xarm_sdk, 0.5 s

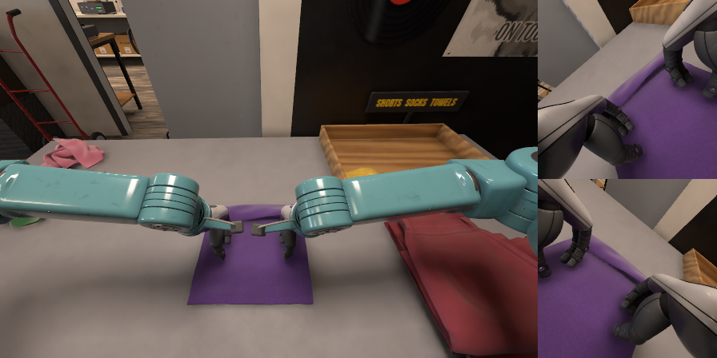R 432 -39 848, -22 10 -97, 98 0 -22, 27, tips 15 26 124, 21 68 125, 4 68 125. L 431 103 848, -24 -9 -97, -97 -1 24, 27, tips 15 -26 124, 21 -68 125, 4 -68 125. Base. Head 0 43. Camera 187 0 1282, 73 0 -68, 0 -100 0
right.set_servo_cartesian([432.1, -39.3, 847.7, -167.4, -5.4, 88.7])
right.set_gripper_position(240)
right.move_thumb(15.2, 25.8, 124.3)
right.move_index(21.5, 67.8, 124.9)
right.move_middle(4.1, 68.0, 125.5)
left.set_servo_cartesian([431.0, 102.6, 847.7, 165.9, -5.0, -88.4])
left.set_gripper_position(243)
left.move_thumb(15.2, -25.7, 124.2)
left.move_index(21.1, -67.9, 125.2)
left.move_middle(4.1, -68.4, 125.5)
base.move(0.0, 0.0, 0.0)
head.move(0.0, 42.9)

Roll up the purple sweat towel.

right.set_servo_cartesian([471.2, -36.8, 874.2, -182.8, -5.5, 90.2])
right.set_gripper_position(245)
right.move_thumb(15.5, 25.3, 124.3)
right.move_index(21.4, 68.2, 124.9)
right.move_middle(4.1, 67.5, 125.5)
left.set_servo_cartesian([468.0, 104.2, 880.5, 165.4, -5.5, -88.3])
left.set_gripper_position(241)
left.move_thumb(15.3, -25.3, 124.2)
left.move_index(21.1, -67.5, 125.3)
left.move_middle(4.1, -67.7, 125.5)
